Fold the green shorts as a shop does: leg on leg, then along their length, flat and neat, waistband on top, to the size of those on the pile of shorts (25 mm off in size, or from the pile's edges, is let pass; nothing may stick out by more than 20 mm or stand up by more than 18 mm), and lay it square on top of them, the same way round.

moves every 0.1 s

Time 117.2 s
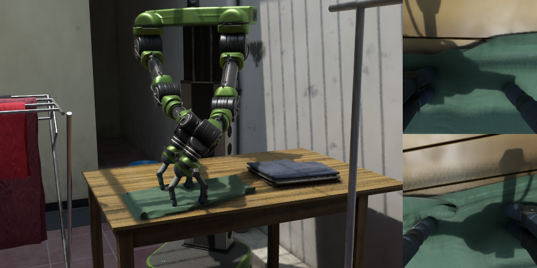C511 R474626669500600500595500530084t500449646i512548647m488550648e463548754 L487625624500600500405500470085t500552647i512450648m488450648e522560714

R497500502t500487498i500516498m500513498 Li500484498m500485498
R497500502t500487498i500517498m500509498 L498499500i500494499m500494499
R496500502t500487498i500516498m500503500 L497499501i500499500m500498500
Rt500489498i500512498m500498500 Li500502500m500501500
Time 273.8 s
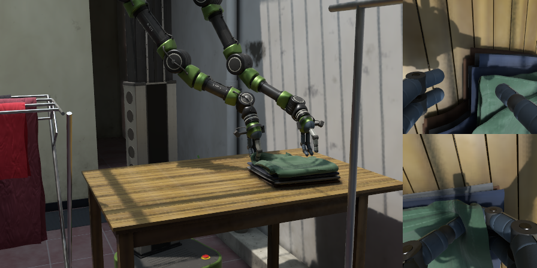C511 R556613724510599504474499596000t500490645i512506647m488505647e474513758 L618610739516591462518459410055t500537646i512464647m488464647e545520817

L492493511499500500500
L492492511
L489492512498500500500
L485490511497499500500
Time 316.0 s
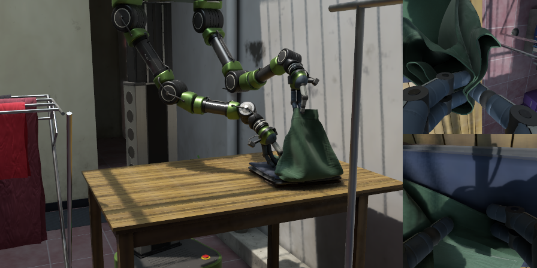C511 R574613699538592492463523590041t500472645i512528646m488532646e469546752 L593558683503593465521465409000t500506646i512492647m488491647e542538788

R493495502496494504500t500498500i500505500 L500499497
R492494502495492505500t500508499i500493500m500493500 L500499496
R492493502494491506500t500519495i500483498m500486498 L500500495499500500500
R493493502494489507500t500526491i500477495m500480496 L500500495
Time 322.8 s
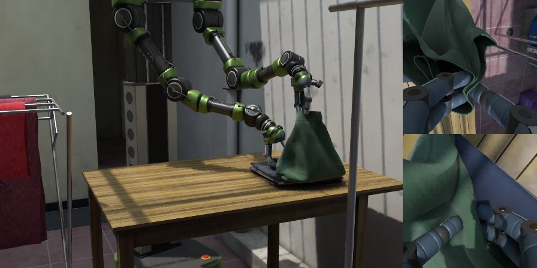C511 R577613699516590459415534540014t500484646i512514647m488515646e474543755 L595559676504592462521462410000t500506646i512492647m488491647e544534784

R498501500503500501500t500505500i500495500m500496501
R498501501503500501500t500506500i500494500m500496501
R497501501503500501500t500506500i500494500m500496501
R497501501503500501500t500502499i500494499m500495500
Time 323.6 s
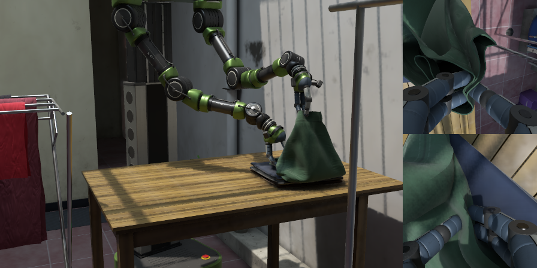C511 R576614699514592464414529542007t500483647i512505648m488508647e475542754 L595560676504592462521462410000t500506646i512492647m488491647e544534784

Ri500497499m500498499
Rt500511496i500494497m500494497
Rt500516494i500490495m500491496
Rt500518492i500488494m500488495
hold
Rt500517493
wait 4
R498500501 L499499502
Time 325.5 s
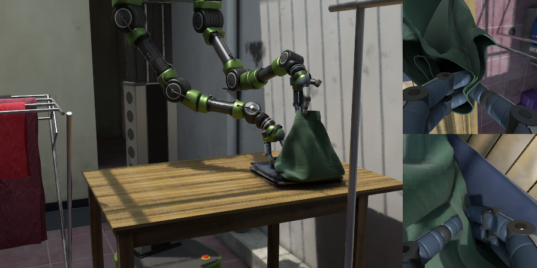C511 R575613701514593465415529543004t500484646i512503647m488507647e473544755 L595559679504593463521463410000t500506646i512492647m488491647e543536786

R496499508t500510497i500495498m500495498 L497498507
R495499508 L497497507501500500500
R494499508 L496497507
R494499508 L496497507
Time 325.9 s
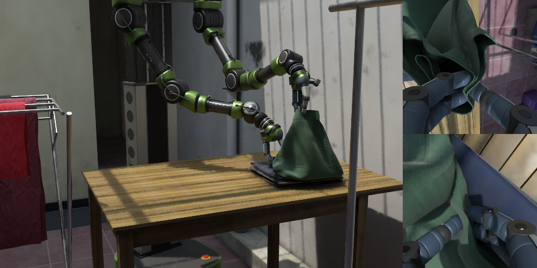C511 R574613704514593465415529543004t500484647i512504647m488507647e471546756 L594559681503593464521464409000t500506646i512492647m488491647e543537787

R495499508 L497498506501500500500
R495499508 L497498506
R495499507 L497498505
R495499505 L497498505
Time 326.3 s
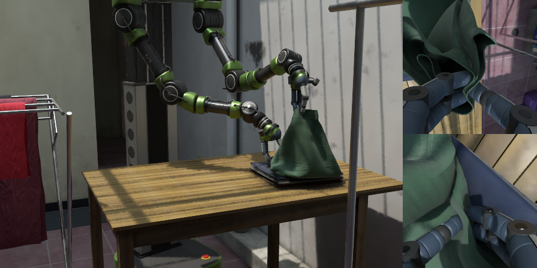C511 R573613706514593465415529543005t500484647i512504647m488507647e469547758 L593558683503593465521465409000t500506646i512492648m488491647e542538788

R496499504
R497499503
hold
hold
hold
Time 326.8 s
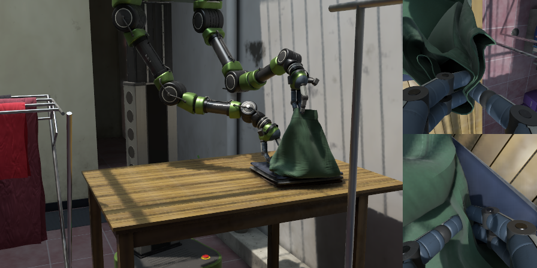C511 R572613707514593465415529543004t500484647i512504647m488507647e468548758 L593558684503593465521465409000t500506646i512492648m488491647e542538789

hold
hold
hold
R497499501
R495499500
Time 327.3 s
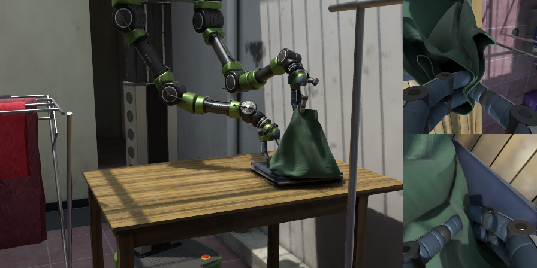C511 R572613707514593465415529543005t500484647i512504647m488507647e468548758 L593558683503593465521465409000t500506646i512492648m488491647e542538789

R493500499
R492500498
R492499498
R493499499t500511496i500493497m500493497
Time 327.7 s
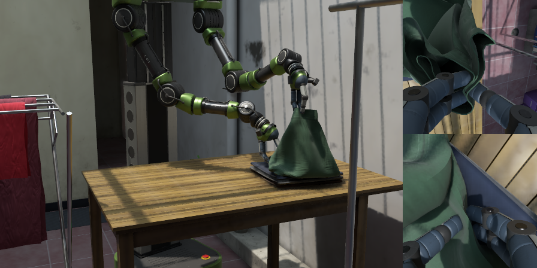C511 R570613706514593465415529543004t500484647i512504647m488507647e466549759 L593558684503593465521465409000t500506646i512492648m488491647e542538789

Rt500512495i500492496m500492497
R497499500t500511496i500493497m500493497
Rt500510497i500494498m500494498
hold
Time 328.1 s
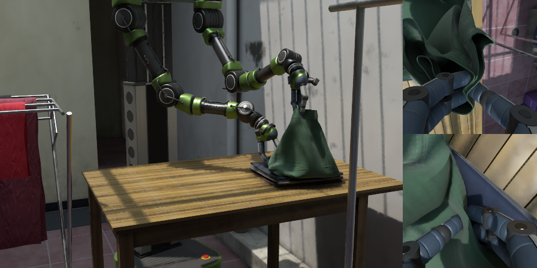C511 R569613706514593465415529543004t500484647i512504648m488507647e465549759 L593558683503593465521465409000t500506646i512492648m488491647e542538788

Ri500494497
hold
Rt500508497i500496498m500496498
R497499501t500500498i500507499m500505499
R496499502t500491499i500518500m500515500
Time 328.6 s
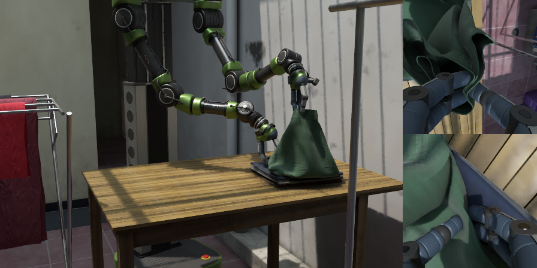C511 R569613706514593465415529543009t500484646i512508647m488510647e465549759 L593558683503593465521465409000t500506646i512492648m488491647e542538788

R495499503t500488499i500520499m500518499
R496498503t500488500i500516500
R496498503t500494500m500511500
R496498502t500499500m500508501
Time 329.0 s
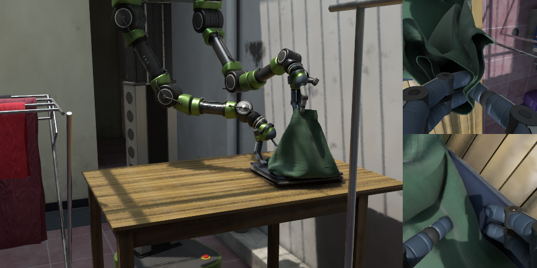C511 R568613707514593465415529543036t500472646i512526647m488524646e464550759 L593558683503593465521465409000t500506646i512492648m488491647e542538788

R496499502i500501500m500506501 L499499501
R496499502m500505501
R495499503
R495499503
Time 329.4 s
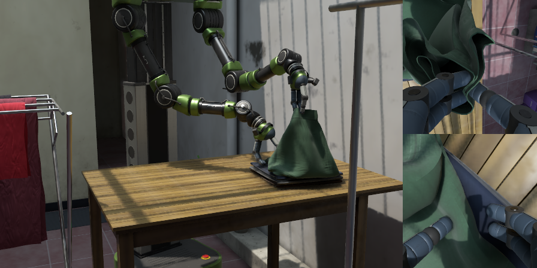C511 R567612708514593465415529543038t500472646i512527647m488528646e462551760 L593558684503593465521465409000t500506646i512492648m488491647e542538789

R495499503m500503501
R496497502
R497494502m500502501
R498489501
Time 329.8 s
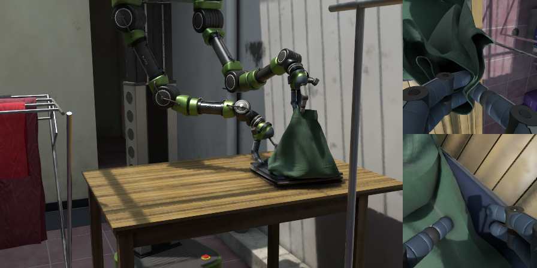C511 R566611708514593465415529543039t500472646i512527647m488530647e461552760 L593558684503593465521465409000t500506646i512492648m488491647e542538789

R499483502m500498500
R498478502
R498475502m500497500
R497474502
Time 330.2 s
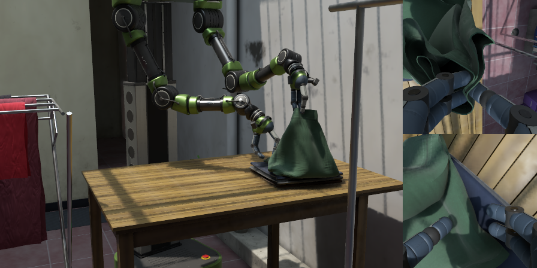C511 R566604709514593465415529543038t500472646i512527647m488527647e460552761 L593558684503593465521465409000t500506646i512492648m488491647e542538789

R498474502
R498477502
R498482502
R498489501
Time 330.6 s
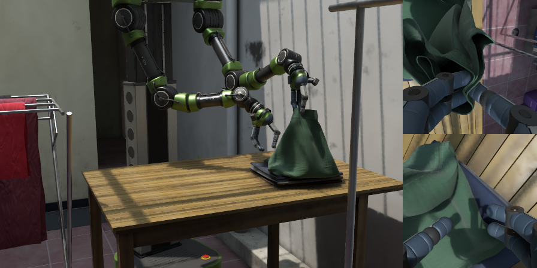C511 R565597709514593465415529543037t500472646i512527647m488527647e459553761 L593558684503593465521465409000t500506646i512492648m488491647e542538789

hold
hold
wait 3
R500499501501501500500
R500500502502503500500
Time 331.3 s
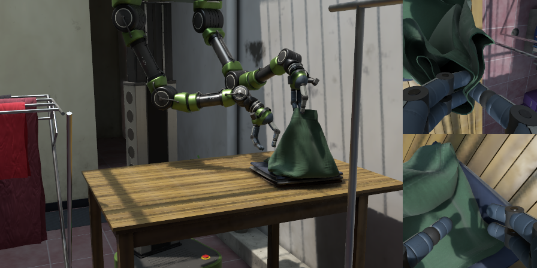C511 R565597709514593465415529543037t500472646i512527647m488527647e459553761 L593558684503593465521465409000t500506646i512492648m488491647e542538789

R501502503504506499500
R502505504507509499500
R503506504509512499500
R504507505510514499500
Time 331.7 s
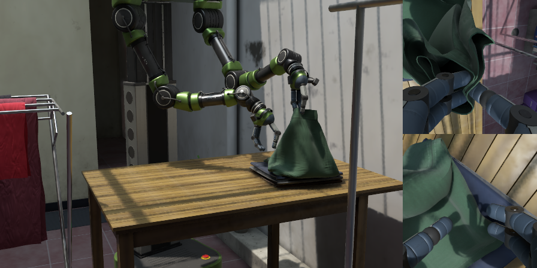C511 R566598710512594469418527551037t500472646i512527647m488527647e462551760 L593558684503593465521465409000t500506646i512492648m488491647e542538789

R505508505511516500500
R505509506512517500500
R506509506512518501500
R505509506512518501500
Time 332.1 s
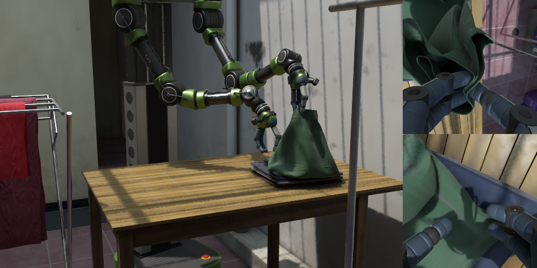C511 R568602712507598482431518570037t500472646i512527647m488527647e469547759 L593558684503593465521465409000t500506646i512492648m488491647e542538789

R505509506511518502500
R505508505511517502500
R504507505509515502500
R503506504508513502500
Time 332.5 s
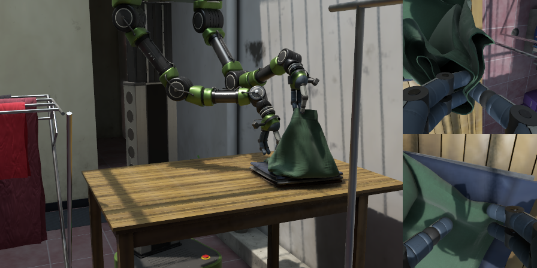C511 R570605714502600494447507585037t500472646i512527647m488527647e476542757 L593558684503593465521465409000t500506646i512492648m488491647e542538789

R502505504506510502500
R501503503504507501500
R500502502
R499504501
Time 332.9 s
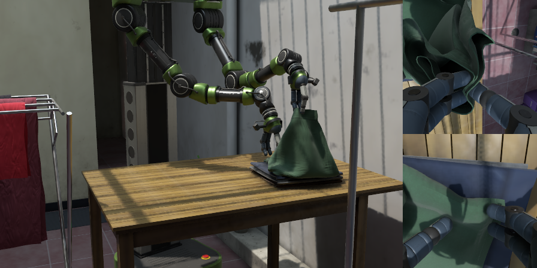C511 R571607716500600499455501590037t500472646i512527647m488527647e480539755 L593558684503593465521465409000t500506646i512492648m488491647e542538789

R499506500
R499509500
R499511500
R499512500500500500500
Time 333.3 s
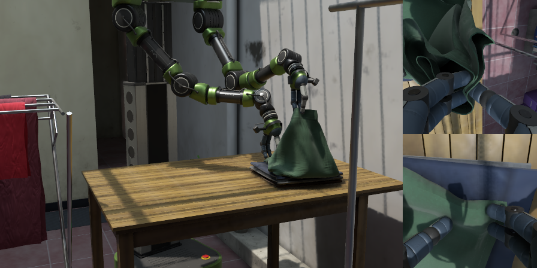C511 R571610716500600499456501590037t500472646i512527647m488527647e481538755 L593558684503593465521465409000t500506646i512492648m488491647e542538789

R498512501
R498512501
R498510501
R498507500
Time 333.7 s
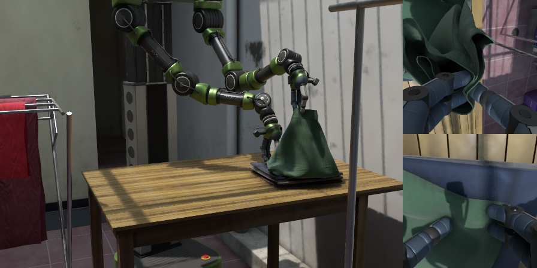C511 R571613716500600499456501590037t500472646i512526647m488527647e482537755 L593558684503593465521465409000t500506646i512492648m488491647e542538789

hold
Rm500500499
R498504501t500499500
hold
R498504501
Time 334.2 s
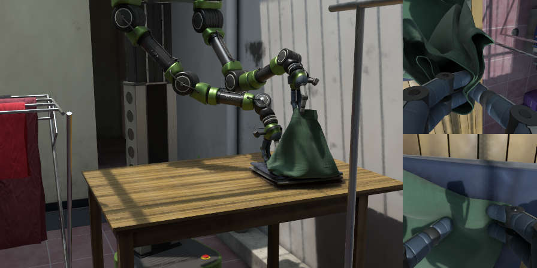C511 R571614715500600499456501590036t500473645i512526646m488527646e483537755 L593558684503593465521465409000t500506646i512492648m488491647e542538789

hold
hold
Rt500498501
Rt500490501i500508500m500508500
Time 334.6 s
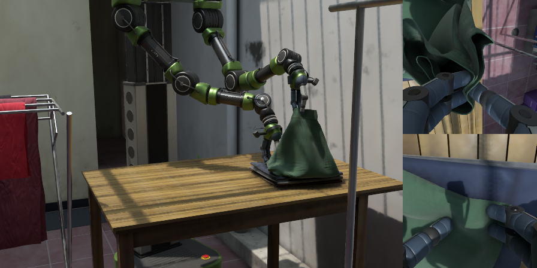C511 R571614715500600499456501590037t500473645i512527646m488527646e483536755 L593558684503593465521465409000t500506646i512492648m488491647e542538789

R498503501t500484501i500514500m500514500
R498502501t500483500i500516500m500514500
R497499500t500485500i500514500m500507500
R497496500t500488500i500510500m500501500
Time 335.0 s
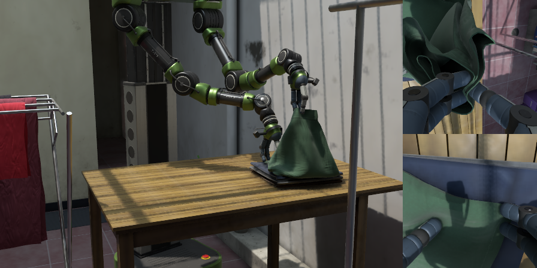C511 R571614716500600499456501590066t500458645i512542646m488540646e482537755 L593558684503593465521465409000t500506646i512492648m488491647e542538789

R497493500500501499500t500493500i500503500m500500501
R497491500t500508500i500494500m500496500
R496489501499501498500t500521498i500485499m500489499
R496487502499501498500t500529494i500479497m500482497
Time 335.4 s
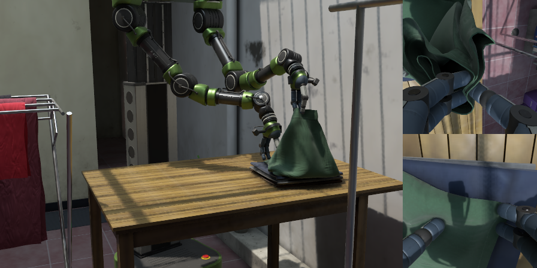C511 R571611716502600499457502590048t500468644i512534646m488533646e480539755 L593558684503593465521465409000t500506646i512492648m488491647e542538789

R495486502498502497500t500498500i500500501m500502500 L498498502
R494486502498502497500t500488502 L497499504
R493486502498503496500 L497499507
R491485503498504495500i500504500 L496500509500500501500
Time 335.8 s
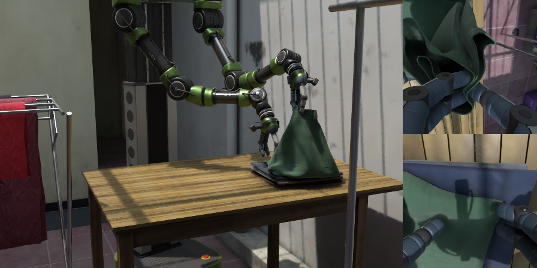C511 R569607716506600496459506591057t500462645i512537647m488537646e476542757 L593558685503593465521465409000t500506646i512492648m488491647e542539789

R487484505497506494500 L496500512
R483484508497508492500 L495501514
R478484511497510490500 L494501516
R474485513497511488500 L494502518
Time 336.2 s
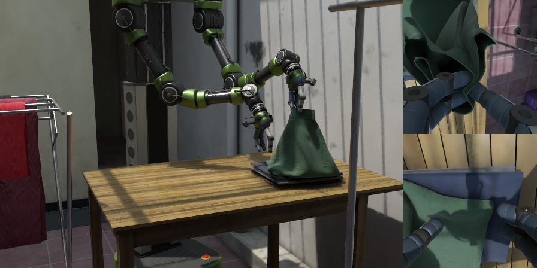C511 R564601719515599492469513594059t500462645i512537647m488537646e468548760 L592559689502593465521465409000t500506646i512492648m488491647e541541792

R472485515498513487500 L493503520
R471486515498514486500 L493504521
R472487515498514486500 L493505521500500501500
R473489515498513487500 L493506521
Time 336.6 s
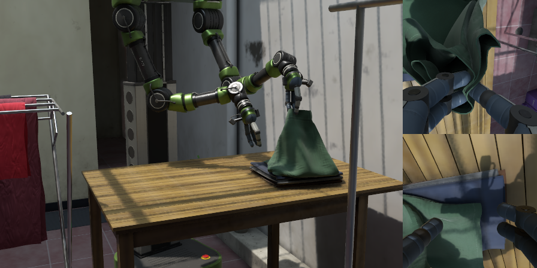C511 R555597724529595486487519597059t500462645i512538647m488537646e454555765 L590561696502593464522465409000t500506646i512492648m488491647e538545797

R475490514499513488500 L493506521
R478491514499512489500 L492507522
R480492513499512489500 L493507522
R481493513499511490500 L493509521500500501500
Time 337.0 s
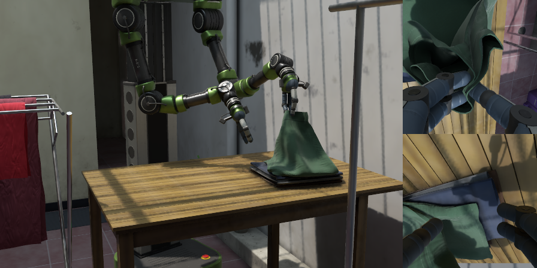C511 R548594728539590479504521598059t500462645i512538647m488537646e443559769 L588563704502593464522465409000t500506646i512492648m488491647e535549803

R482493513499510490500 L493510520
R483494513499510491500 L493510519
R485495512499509491500 L493511519
R486496511500509492500 L494511518
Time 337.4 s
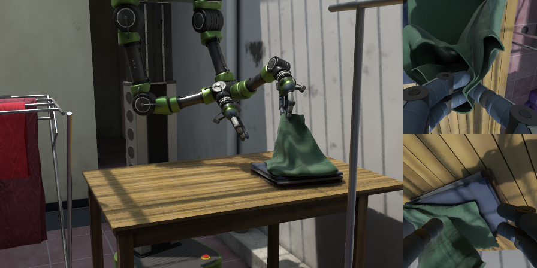C511 R543592732546585473517521596059t500462645i512538647m488537646e436560771 L586567710501593464522465409000t500506646i512492648m488491647e532552809

R487497511500508492500 L494512517500501501500
R488497510500507493500 L494511515
R490498509499506494500 L495511513
R492498508499505495500 L495509512
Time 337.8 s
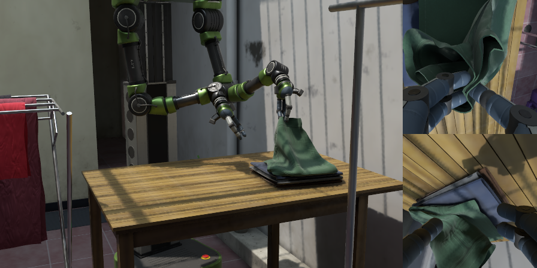C511 R539591735550581469527520594059t500462645i512538647m488537646e431561772 L584571715500593464522465409000t500506646i512492648m488491647e530555814

R493498507500504496500 L496508510
R494499506500503496500 L497506508
R495499504500503497500 L497505506
hold
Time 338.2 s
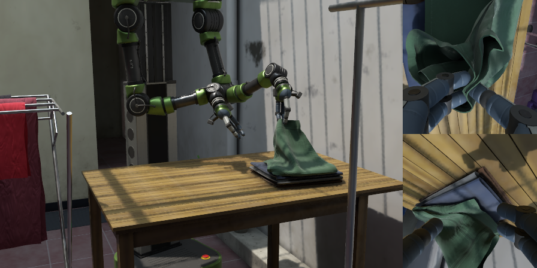C511 R538591737552578467532519593059t500462645i512538647m488537646e428561772 L584574717500593464522465409000t500506646i512492648m488491647e528556816

hold
L499500501
hold
hold
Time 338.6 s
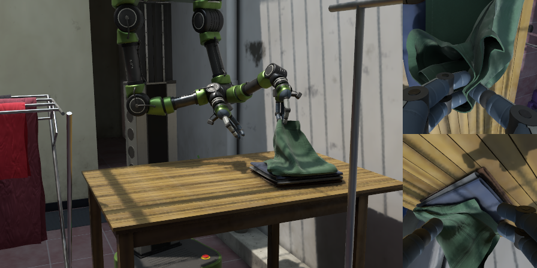C511 R538591737552578466532518593059t500462645i512538647m488537646e428561772 L584574718500593464522465409000t500506646i512492648m488491647e528556817

hold
R501498501500500499500t500497500i500502500m500503500
R505497501500500498500t500493500i500507500m500507500
R510495500501500496500 L499499501499499500500
R515493500501500494500
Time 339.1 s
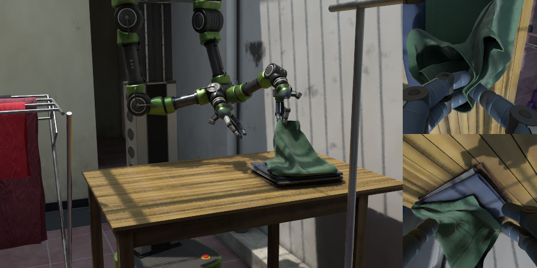C511 R540590737554577467533517593071t500456645i512543647m488543646e429561772 L583574718500593464522465409000t500506646i512492648m488491647e527556817

R520491499501500492500
R525489499501501490500 L499498500500500500500
R528489498501501489500
R531490497501501488500
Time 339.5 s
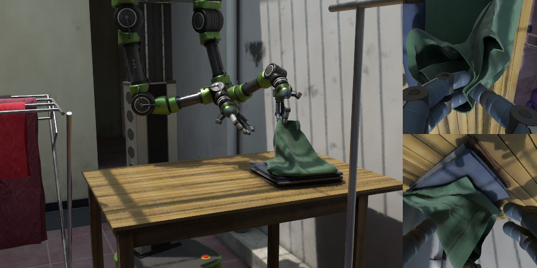C511 R549586736563571467535512593072t500455645i512544647m488544646e434560772 L584574718500593464522465409000t500506646i512492648m488491647e527556817

R532492495501501488500 L499499501
R533494494501501488500
R533496493502502489500
R533498492502502489500
